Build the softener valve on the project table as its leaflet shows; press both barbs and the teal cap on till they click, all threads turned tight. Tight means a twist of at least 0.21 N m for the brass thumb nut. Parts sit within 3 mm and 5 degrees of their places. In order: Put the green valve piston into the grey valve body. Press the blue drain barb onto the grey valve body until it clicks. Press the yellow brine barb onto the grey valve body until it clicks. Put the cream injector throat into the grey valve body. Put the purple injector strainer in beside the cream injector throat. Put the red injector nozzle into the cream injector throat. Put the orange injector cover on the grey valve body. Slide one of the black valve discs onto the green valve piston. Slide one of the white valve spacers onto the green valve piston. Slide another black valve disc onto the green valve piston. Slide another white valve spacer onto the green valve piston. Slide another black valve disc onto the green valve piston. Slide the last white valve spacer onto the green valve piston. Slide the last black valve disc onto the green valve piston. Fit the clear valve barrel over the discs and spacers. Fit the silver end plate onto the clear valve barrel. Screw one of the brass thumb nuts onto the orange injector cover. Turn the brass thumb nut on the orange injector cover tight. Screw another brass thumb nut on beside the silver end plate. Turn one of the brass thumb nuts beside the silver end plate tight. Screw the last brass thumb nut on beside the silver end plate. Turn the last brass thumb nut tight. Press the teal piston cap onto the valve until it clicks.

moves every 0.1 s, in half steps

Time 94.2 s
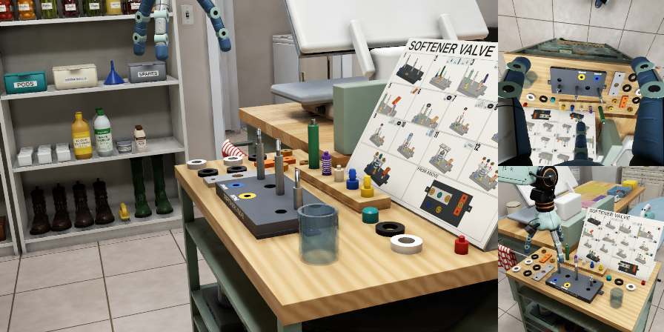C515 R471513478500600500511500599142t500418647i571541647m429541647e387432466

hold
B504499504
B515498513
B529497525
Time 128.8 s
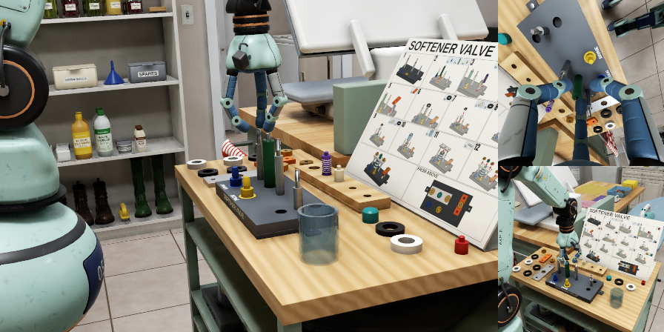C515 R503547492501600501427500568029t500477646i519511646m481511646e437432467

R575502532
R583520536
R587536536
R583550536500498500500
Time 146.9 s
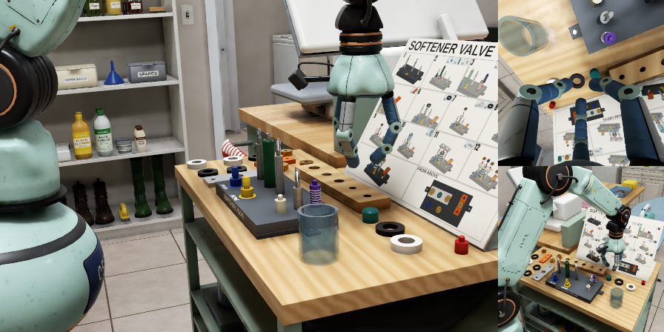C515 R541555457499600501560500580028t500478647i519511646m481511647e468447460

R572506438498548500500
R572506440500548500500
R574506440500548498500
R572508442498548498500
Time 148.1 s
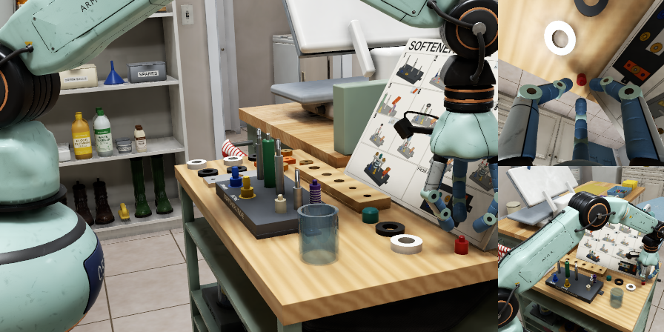C515 R569572434500600500595500530029t500478647i519511646m481511647e492475448

hold
hold
R500510500
R500520500
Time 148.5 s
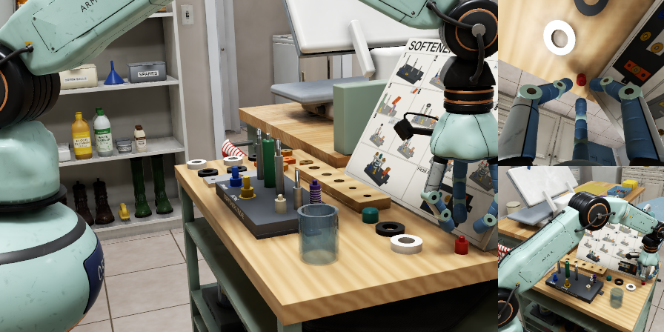C515 R569573434500600500595500531029t500478647i519511646m481511647e492475448

R500530500
R500534500
R500530500
R500520500
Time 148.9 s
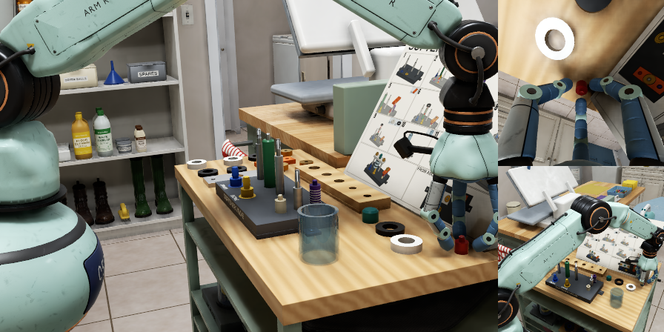C515 R569579434500600500595500531029t500478647i519511646m481511647e493478447

hold
hold
R500500500
hold
Rt500507500i495497500m505497500
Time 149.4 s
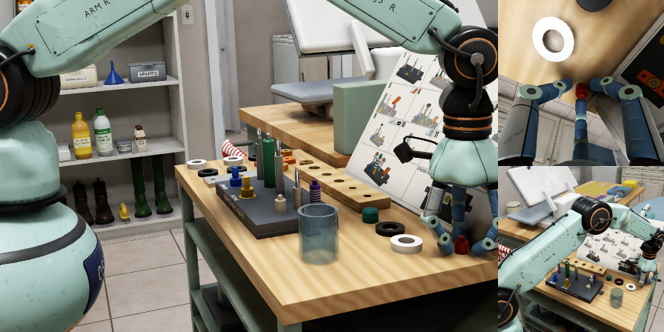C515 R569581434500600500595500531029t500478647i519511646m481511647e494478447

Rt500512500i490494500m510494500
Rt500508500
Rt500505498i494497498m507496497
Rt500509494i488493492m512493492
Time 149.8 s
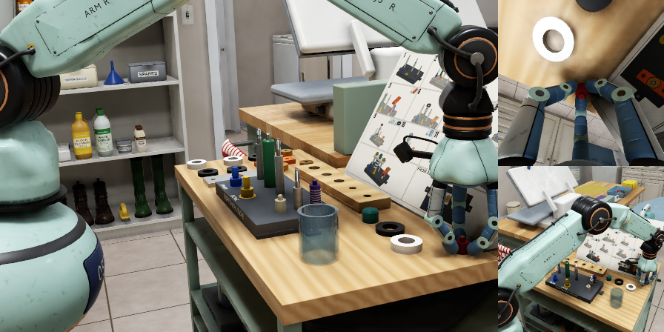C515 R569580434500600500595500531014t500486647i514507647m487507647e494478447

Rt500516491i481490487m519489487
R500498500m519489487
R500484500
R500468500
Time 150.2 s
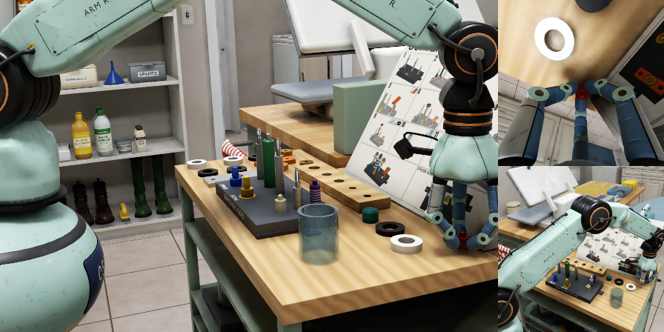C515 R569579434500600500595500531012t500487646i513507646m488507646e493478447

R500444500
R498422500
R492412504
R480414511
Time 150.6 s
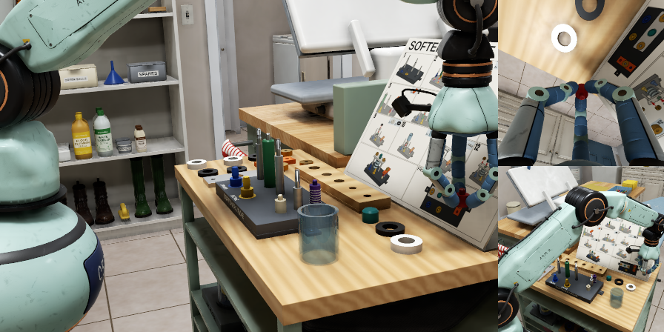C515 R568562434500600500595499531012t500487646i513507646m488507646e489470448

R457434525
R435458536
R419478546
R409490551
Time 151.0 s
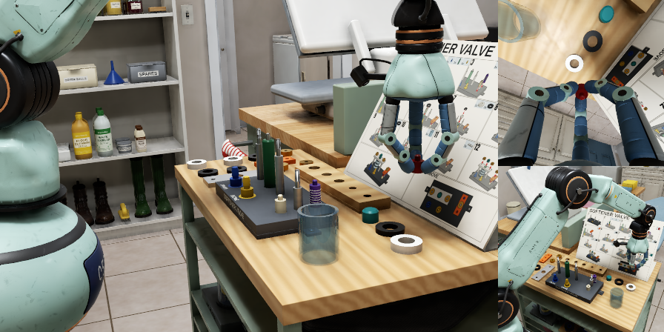C515 R553553443501600500595499531012t500487646i513507646m488507646e477455453

R405496551
R402496553
R402494553
R404494553500500502500
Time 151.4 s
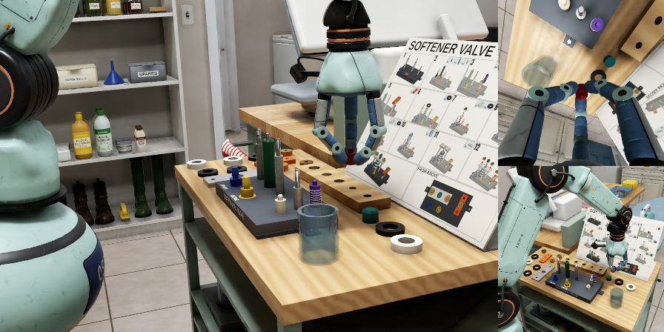C515 R532553454501600500595499531012t500487646i513507646m488507646e462443458

R404496553
R409498551
R421504544
R441516532
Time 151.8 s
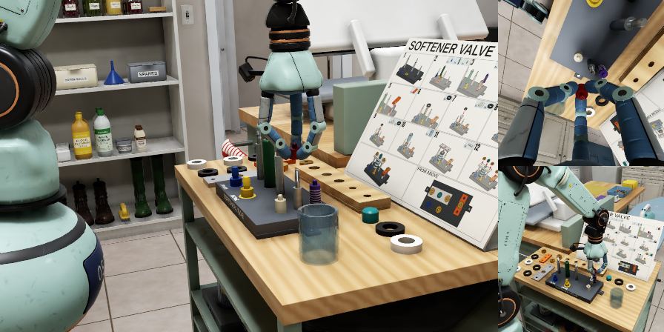C515 R513553464501600500595499531012t500487646i513507646m488507646e448436462

R461540521
R480558511
R490554506
R496542502
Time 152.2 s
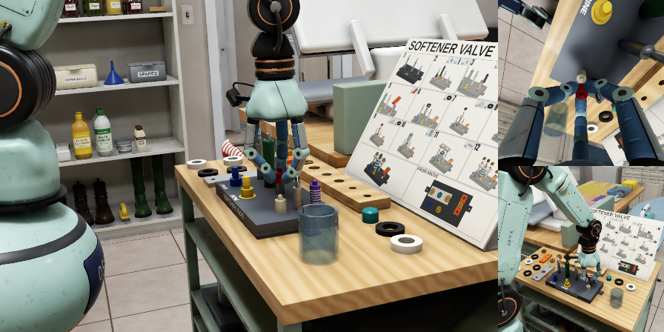C515 R509563467500600500595500531012t500487646i513507646m488507646e450437463

R498526500
R500512500
R502504500
hold
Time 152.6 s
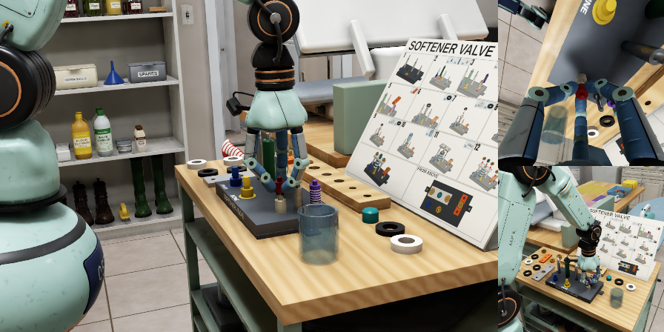C515 R509567467500600500595500531012t500487646i513507646m488507646e453438463

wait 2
R500502500
R498504500502500500500t500514493i481490488m518490489
R498506500
R500508500502500500500
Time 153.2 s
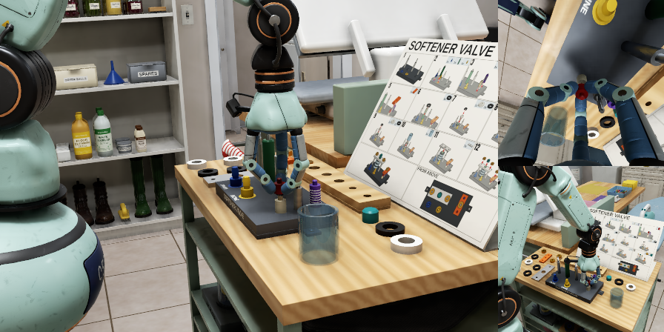C515 R509567467500600501595500530012t500487646i513507646m488507646e454438463

R500510500
R500510500
R500510500
R500512500
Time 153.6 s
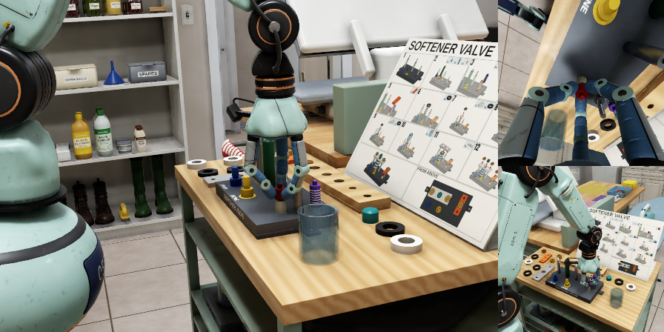C515 R509569467500600501595500531012t500487646i513507646m488507646e455439463

R500512500
R500510500
R500510500
R500500500
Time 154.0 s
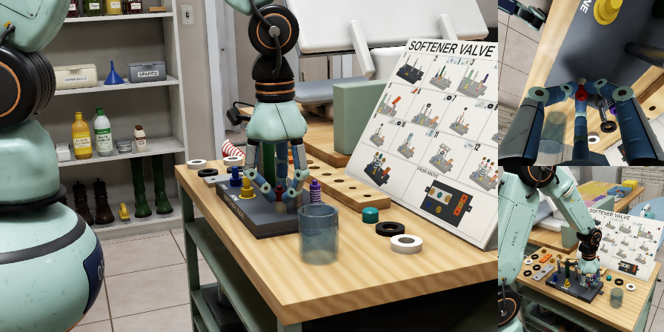C515 R509571467500600501595500531011t500487646i512506645m488507646e456440463

R500498500
hold
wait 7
Rt500513492i482492489m518491489
Rt500506497i491496496m509495496
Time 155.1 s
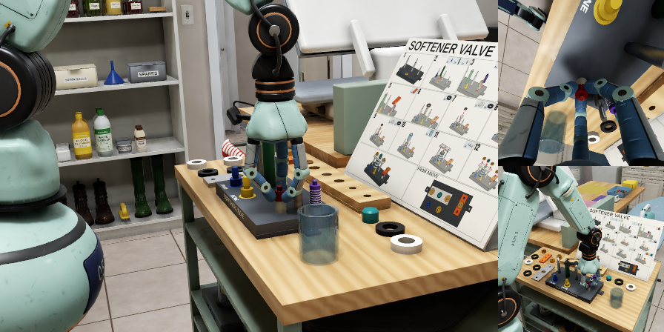C515 R509571467500600501595500531011t500487646i512506645m487507646e456440463

R500500500500502500500t500499500i500500501m500500501
Rt500498500i502501500m498501500
R500498500t500496500i503502500m497502500
R500488500t500488500i510506499m490506499
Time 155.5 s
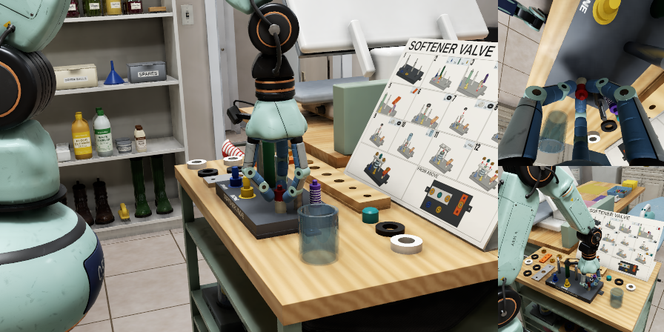C515 R509570467500600501595500530018t500483646i515508646m485508647e456439463

R500470500t500481500i517510500m484510499
R500446500t500485500i512508500m488507500
R502428504t500493500i507505501
R502416514500496500500
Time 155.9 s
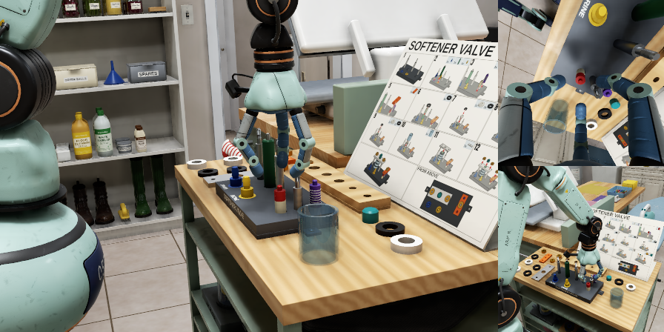C515 R509557467500600502595499530050t500467646i529516646m472516646e448436463

R503412530500488500500
R504428554500480500500
R506452576500472502500
R507472594500466502500
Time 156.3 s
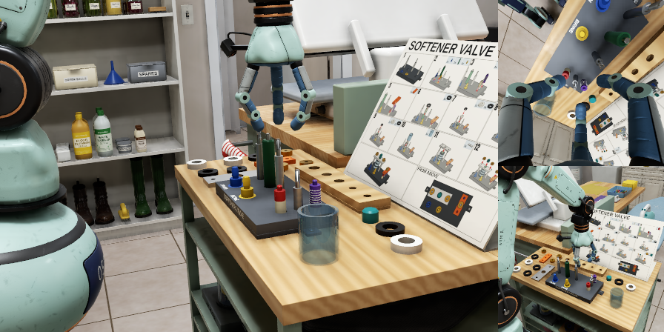C515 R510543481500600501589500546050t500467646i529517647m472516646e439433464

R507492600500464500500
R507500604500464500500
R507500604500464500500
R507500604502464500500
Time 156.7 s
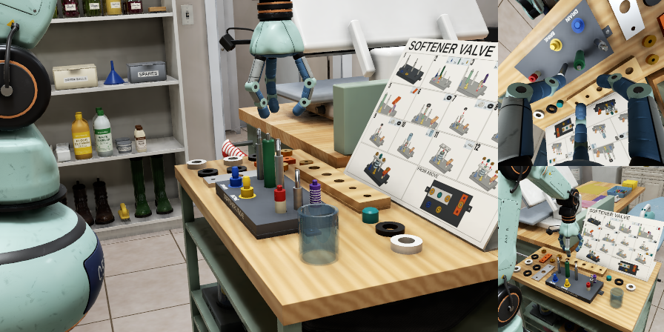C515 R511543503500600500573500569050t500467646i529517647m472516646e444435471

R509502606502464500500
R509506602502464500500
R507512602502462500500
R507518602502464500500
